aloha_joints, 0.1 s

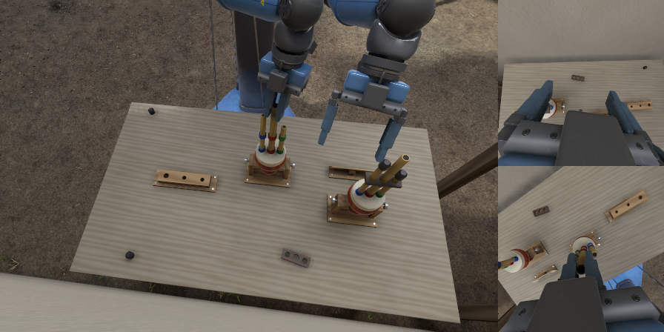R joints -44 27 83 -18 -101 60, 513 114 344, 31 -12 -94, -36 -93 0, 17. L joints 10 16 108 15 -86 -20, 630 258 424, 62 -15 -77, -23 -97 0, 94. Torso joints 845. Base. Camera 911 112 881, -43 -7 -90, -12 99 -2
[0.181, 0.273, 1.888, 0.259, -1.508, -0.342, 1.00, -0.774, 0.471, 1.444, -0.313, -1.758, 1.055, 0.18, 0.845, 0.000, 0.000, 0.000]

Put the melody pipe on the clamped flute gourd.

[0.180, 0.273, 1.887, 0.259, -1.508, -0.342, 1.00, -0.773, 0.472, 1.445, -0.313, -1.759, 1.054, 0.31, 0.845, 0.000, 0.000, 0.000]
